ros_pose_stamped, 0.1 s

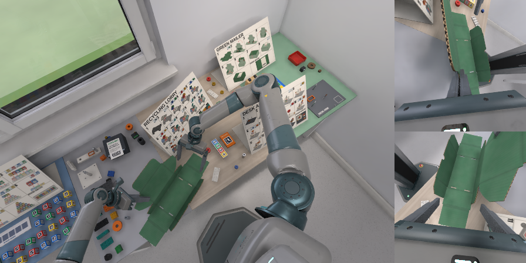R 489 -243 96, -6 48 -87, 100 9 -2, 128. L 565 27 133, -39 -36 -85, -91 2 41, 2. Base. Camera 211 -48 1197, 29 -31 -91, -84 -54 -8
right_pose: {position: {x: 0.4895, y: -0.2428, z: 0.0964}, orientation: {x: -0.656, y: -0.711, z: -0.162, w: 0.193}}
right_gripper: {position: 0.1279}
left_pose: {position: {x: 0.5648, y: 0.0270, z: 0.1335}, orientation: {x: 0.699, y: -0.659, z: -0.022, w: 0.275}}
left_gripper: {position: 0.0022}
base: {forward: 0.0000, left: 0.0000, turn_left: 0.000}

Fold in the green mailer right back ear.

right_pose: {position: {x: 0.4946, y: -0.2583, z: 0.0939}, orientation: {x: -0.598, y: -0.752, z: -0.172, w: 0.216}}
left_pose: {position: {x: 0.5630, y: 0.0237, z: 0.1256}, orientation: {x: 0.700, y: -0.659, z: -0.013, w: 0.277}}
left_gripper: {position: 0.0000}
base: {forward: -0.0001, left: 0.0000, turn_left: 0.000}
